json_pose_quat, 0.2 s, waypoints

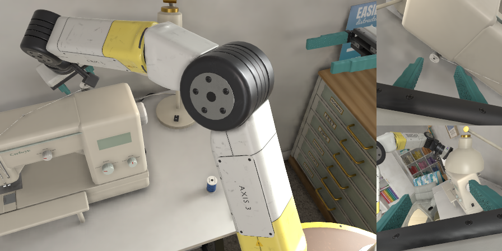R 497 -140 468, 14 99 -7, 96 -15 -23, 110. L 705 386 366, 51 -11 -85, -27 92 -28, 60. Camera -38 377 1002, 62 -23 -75, -34 -94 2
{"right": {"position": [0.497, -0.140, 0.468], "rotation": [0.503, -0.604, -0.412, -0.460], "gripper": 0.110}, "left": {"position": [0.705, 0.386, 0.366], "rotation": [0.251, -0.172, 0.947, -0.103], "gripper": 0.060}}

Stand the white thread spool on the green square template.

{"right": {"rotation": [0.503, -0.604, -0.413, -0.460]}, "left": {"position": [0.741, 0.376, 0.351], "rotation": [0.269, -0.085, 0.958, -0.050]}}
